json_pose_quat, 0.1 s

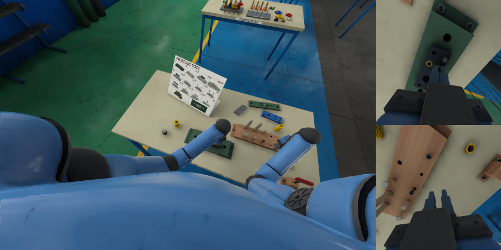R 393 -479 101, 0 0 -100, -87 -49 0, 18. L 396 -111 70, 0 0 -100, -100 -5 0, 5. Base. Camera 94 10 831, 46 8 -88, 16 -99 0
{"right": {"position": [0.393, -0.479, 0.101], "rotation": [0.002, 0.864, -0.503, 0.001], "gripper": 0.018}, "left": {"position": [0.396, -0.111, 0.070], "rotation": [0.001, -0.726, 0.687, 0.002], "gripper": 0.005}, "base": [0.000, 0.000, 0.000]}

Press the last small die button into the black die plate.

{"left": {"position": [0.395, -0.110, 0.059], "gripper": 0.008}}
